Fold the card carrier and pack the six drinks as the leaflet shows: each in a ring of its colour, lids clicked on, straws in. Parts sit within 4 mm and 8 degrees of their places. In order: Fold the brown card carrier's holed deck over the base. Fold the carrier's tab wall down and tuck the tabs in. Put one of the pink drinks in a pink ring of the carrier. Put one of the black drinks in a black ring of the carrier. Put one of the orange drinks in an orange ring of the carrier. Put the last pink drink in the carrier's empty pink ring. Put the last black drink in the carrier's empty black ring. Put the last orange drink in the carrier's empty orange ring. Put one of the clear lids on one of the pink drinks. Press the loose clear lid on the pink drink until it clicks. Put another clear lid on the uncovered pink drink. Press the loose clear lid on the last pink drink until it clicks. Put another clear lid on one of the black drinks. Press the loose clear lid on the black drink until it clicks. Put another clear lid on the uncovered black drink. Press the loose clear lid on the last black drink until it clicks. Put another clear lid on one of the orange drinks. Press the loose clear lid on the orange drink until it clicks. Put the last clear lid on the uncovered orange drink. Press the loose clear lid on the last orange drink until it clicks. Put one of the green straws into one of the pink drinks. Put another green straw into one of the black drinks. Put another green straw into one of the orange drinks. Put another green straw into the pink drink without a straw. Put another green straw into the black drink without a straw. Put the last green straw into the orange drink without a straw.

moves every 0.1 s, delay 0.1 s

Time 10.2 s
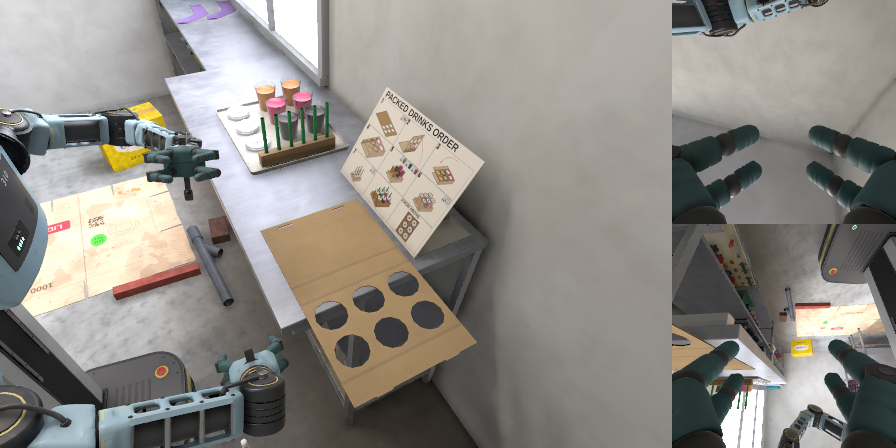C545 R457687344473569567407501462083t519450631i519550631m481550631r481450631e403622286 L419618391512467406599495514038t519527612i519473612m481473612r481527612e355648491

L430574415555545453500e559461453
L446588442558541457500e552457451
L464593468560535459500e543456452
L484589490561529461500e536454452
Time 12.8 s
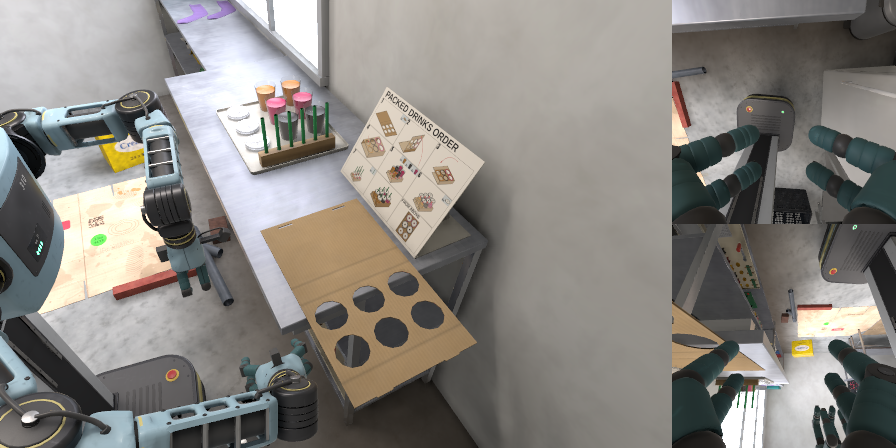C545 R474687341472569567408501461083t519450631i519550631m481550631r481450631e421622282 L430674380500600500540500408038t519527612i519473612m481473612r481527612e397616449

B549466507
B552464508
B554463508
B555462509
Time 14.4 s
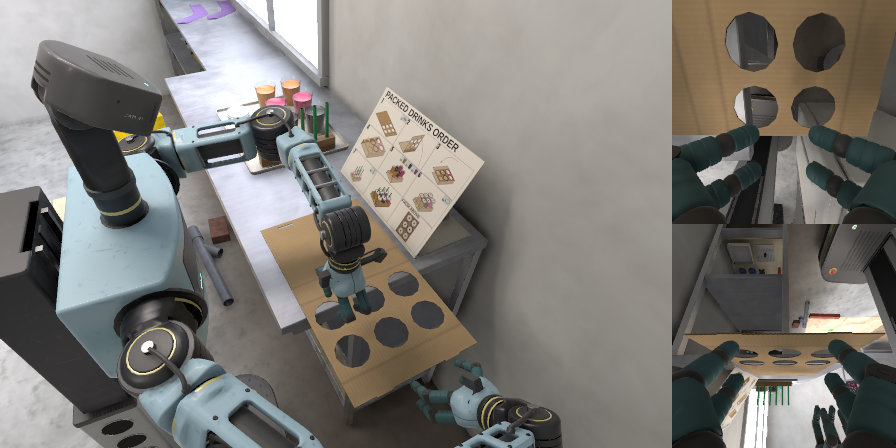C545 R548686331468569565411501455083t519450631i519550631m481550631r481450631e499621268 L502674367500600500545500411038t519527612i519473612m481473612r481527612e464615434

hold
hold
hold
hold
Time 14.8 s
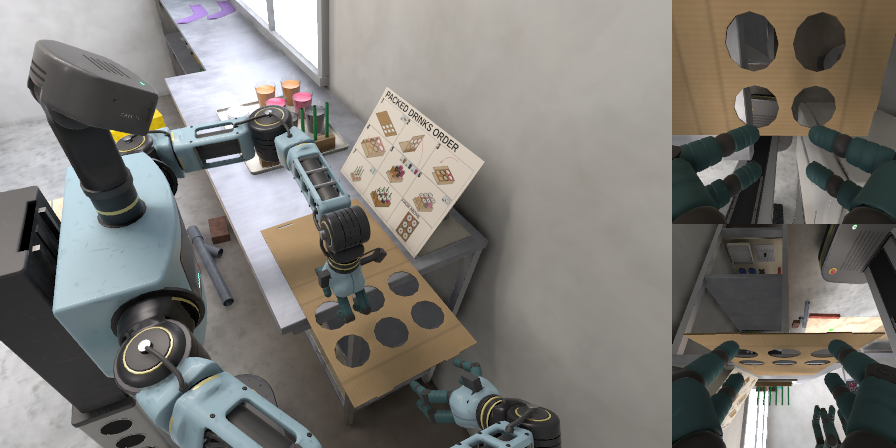C545 R549687331468569565411500455083t519450631i519550631m481550631r481450631e499622269 L502675367500600500545500411038t519527612i519473612m481473612r481527612e464615434

hold
L498506501
L498514500
L498524500
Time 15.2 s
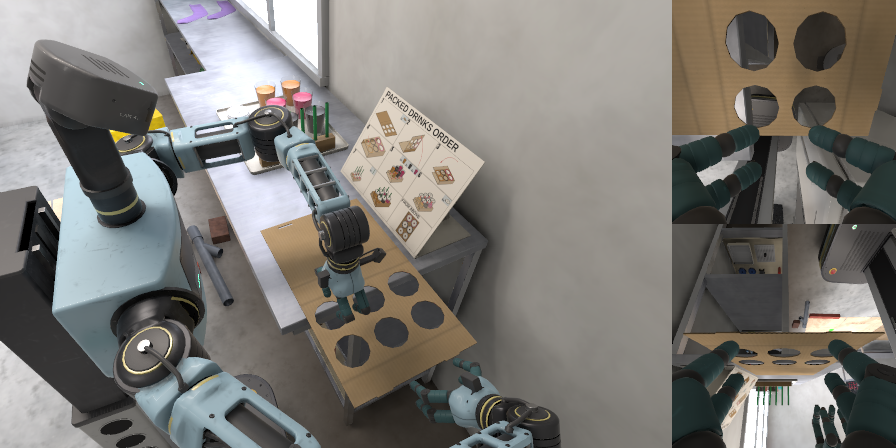C545 R549686331468569565411501455083t519450631i519550631m481550631r481450631e499622269 L502676367500600500545500411038t519527612i519473612m481473612r481527612e465616434

L497529500
L497528500
L497523500
L498515500
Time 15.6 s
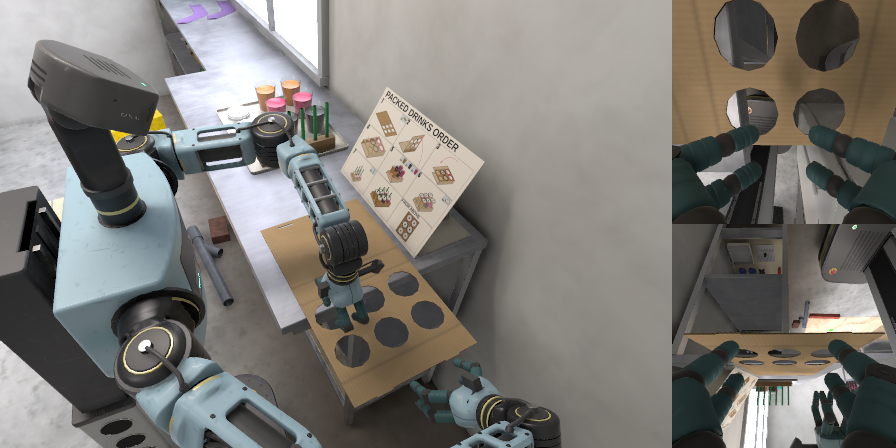C545 R549687331468569565411501455083t519450631i519550631m481550631r481450631e499622269 L502685367500600500545500411038t519527612i519473612m481473612r481527612e465620434

hold
hold
hold
hold
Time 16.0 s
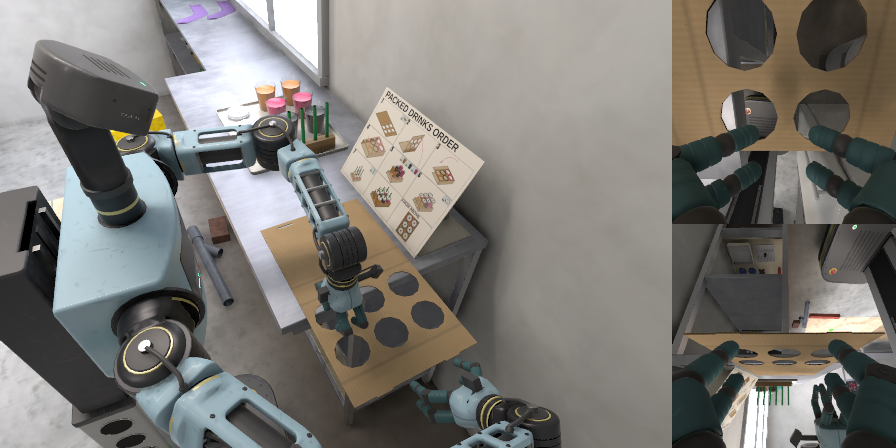C545 R549687331468569565411501455083t519450631i519550631m481550631r481450631e499622269 L502687367500600500545500411039t519527612i519473612m481473612r481527612e465621434

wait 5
Lt500502502i500498502m500498502r500502502
Lt500511511i500490511m500490511r500510511
Lt500524518i500476518m500476518r500524518
Lt500531517i500467517m500467517r500532517
Lt500525509i500472510m500472510r500528510
Lt500514502i500482503m500482503r500518503
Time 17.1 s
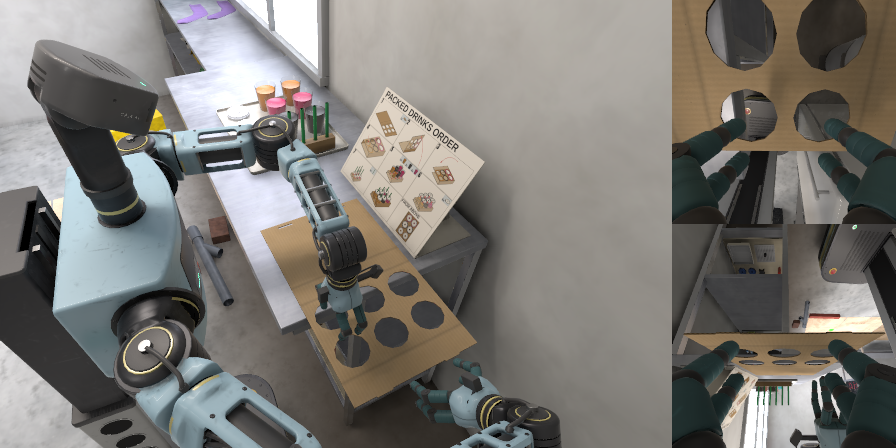C545 R549687331468569565411501455083t519450631i519550631m481550631r481450631e499622269 L502687367500600500545500411092t519555631i519447630m481447630r481553630e465621434

Lt500507500r500509500
hold
Lt500502500
R499501501 L501499500499500499500t500489500i500512500m500512500r500488500
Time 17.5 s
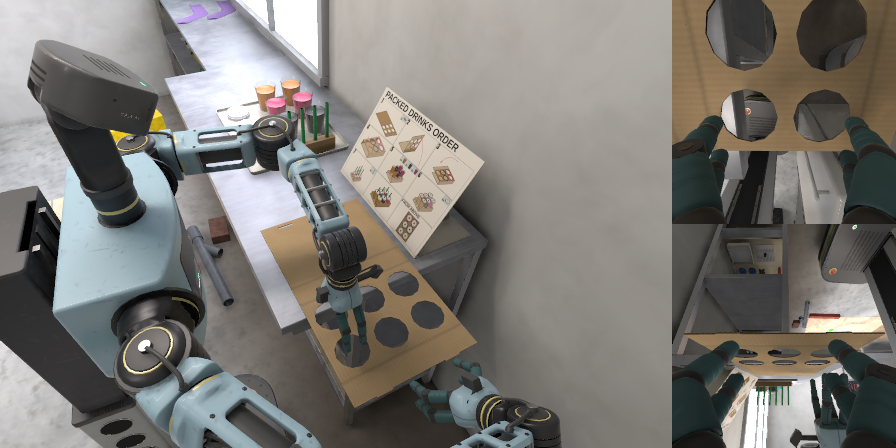C545 R549687331468569565411501455083t519450631i519550631m481550631r481450631e499622269 L502687367500600500545500411112t519566631i519434631m481434631r481566631e465621434

R499505501 L505497498496500497500
R499512501 L512495495492500495500t500490500i500511500m500511500r500489500
R498520502501500501500 L520492491486500493500t500498500i500500499m500500499r500499500
R498526502 L526491488482500491500t500488501i500518502m500518502r500481502
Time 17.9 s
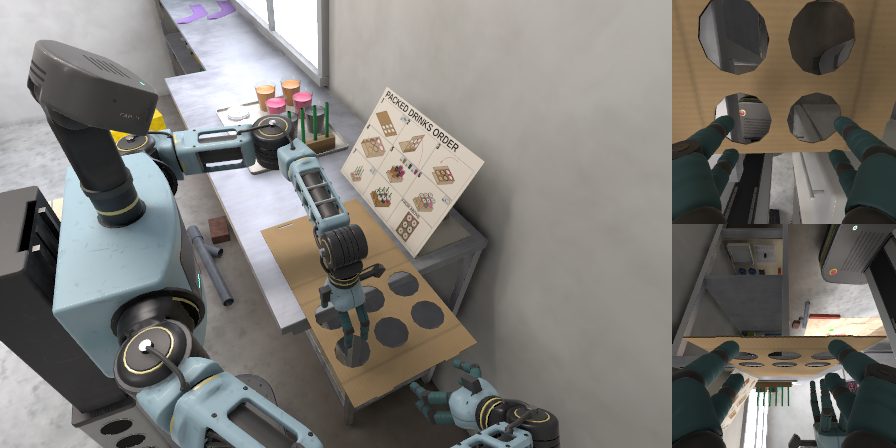C545 R549690331467569565411500455083t519450631i519550631m481550631r481450631e500623270 L505686365504600493545492411092t519554632i519446631m481446631r481555631e465622435

R499528503501500501500 L531490486479500489500t500497500i500504500m500504500r500496500
R498528503 L533490486477500488500t500498499r500498499
R498526503501500500500 L534491486477499488500t500493499i500512499m500512499r500489499
R497524503501500500500 L534492487476499487500t500474498i500538494m500538494r500462495
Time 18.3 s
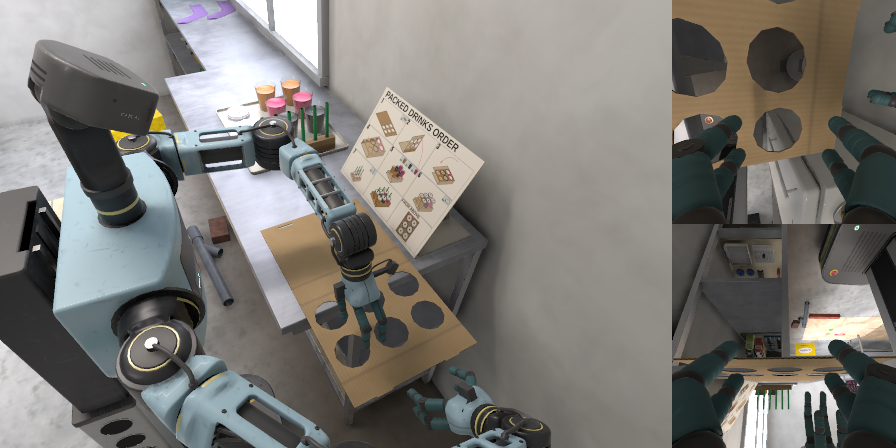C545 R549699332466568566411500455083t519450631i519550631m481550631r481450631e502627273 L516683360515594470543467416079t519548632i519453632m481453632r481547632e463626439

R497522504501500500500 L533494488476499487500t500502499i500497499m500497499r500503499
R496520505501500501500 L532496490476500487500i500486499m500486499
R495518508501500501500 L531499492476500487500t500516500
R494516509 L530502494476500487500
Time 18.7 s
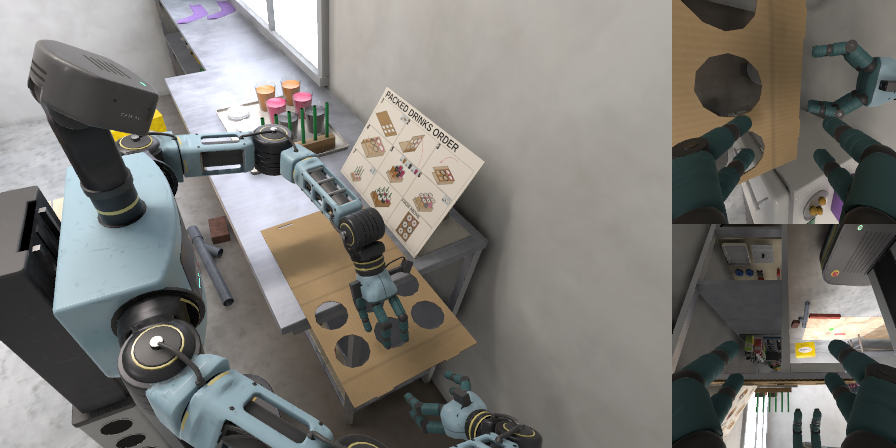C545 R548706333466566566411500454083t519450631i519550631m481550631r481450631e503631276 L526681356526581448537442428078t519549631i519455632m481455632r481546632e462633442

R494514510501500500500 L530505496476500487500
R493511511 L526507497479500488500
R493509512 L522508497482499490500
R492507513 L516511497487499493500
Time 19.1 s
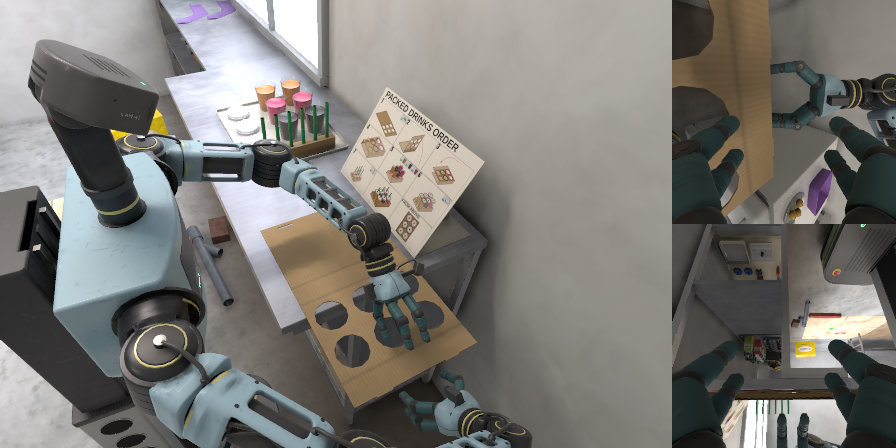C545 R546710337466566567411500454083t519450631i519550631m481550631r481450631e503633277 L535683354535563431528423443084t519550631i519450631m481450631r481550631e459644443

R491505514 L509513497
R492503513 L504514497
R493500510 L501513498
R495496507 L500510499
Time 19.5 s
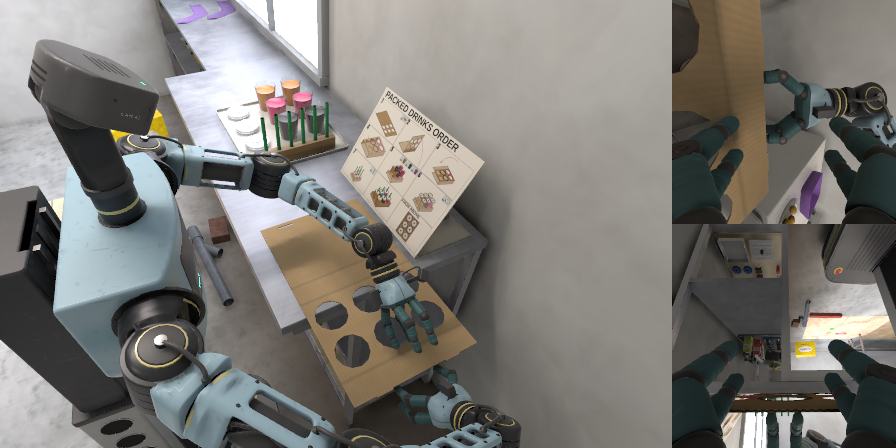C545 R544711340466566567411500454083t519450631i519550631m481550631r481450631e504634278 L538687352537557427526418449084t519550631i519450631m481450631r481550631e458649440

R496490505 L499506500
R497485503
R497482503e500489497
R498480502
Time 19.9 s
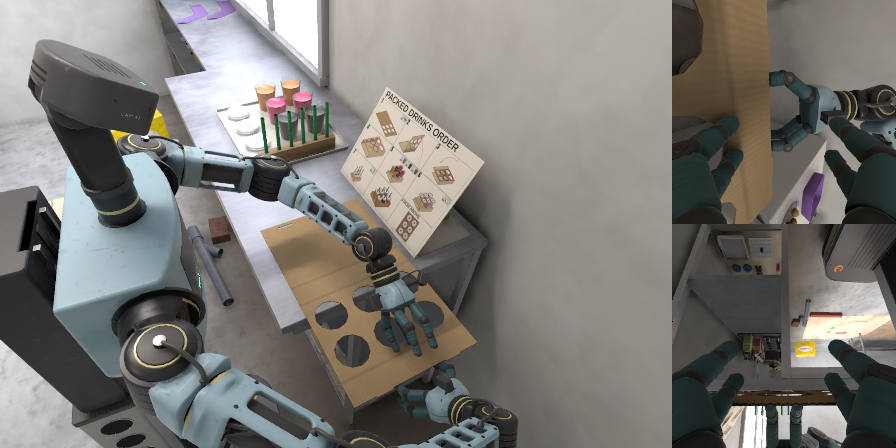C545 R544708342466566567411500454083t519450631i519550631m481550631r481450631e503631276 L539688352537557427526418449084t519550631i519451631m481451631r481550631e458649440

R498478503
R497477504
R497476505 Li500497500m500497500
R496477507m500501499r500499499
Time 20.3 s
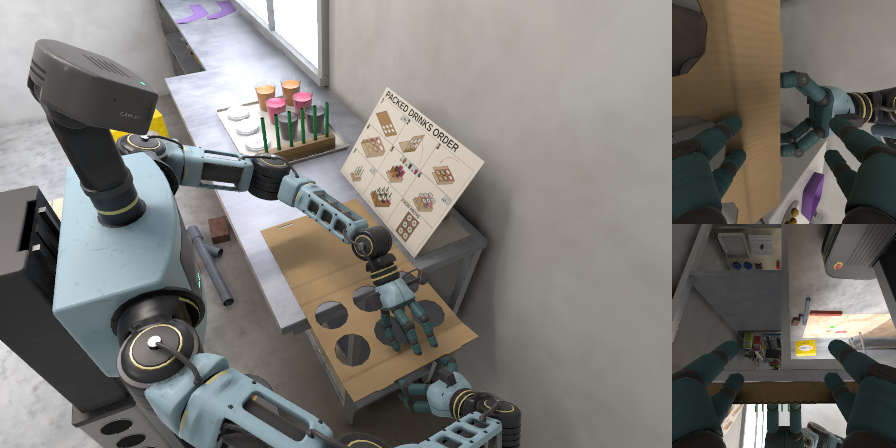C545 R543702342466566567411500454083t519450631i519550631m481550631r481450631e503628274 L538688353537558427526418448081t519550631i519454631m481454631r481550631e458649440

R495479509 Li500494500m500494500
R494482511 Li500493500m500493500
R493485511499500499500 Li500492500m500492500
R492487513 Li500491499m500491499
